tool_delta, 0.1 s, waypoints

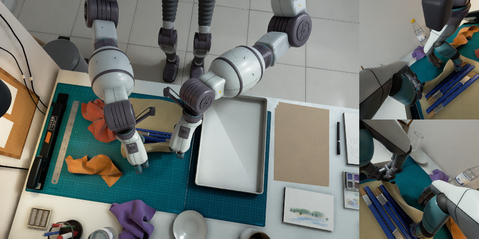R -140 1007 179, -4 98 18, 20 18 -96, 63, tips 21 17 153, 30 100 155, 6 101 155. L 8 969 198, 1 100 0, 28 -1 96, 0, tips 19 -55 151, 30 -68 154, 6 -66 153. Base. Camera 1038, 1 96 29, 100 -1 0

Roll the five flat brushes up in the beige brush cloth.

R501497501502500500471t501523497i500486498m500492498 L501499500t504490497i499511496m500502500 B500500500
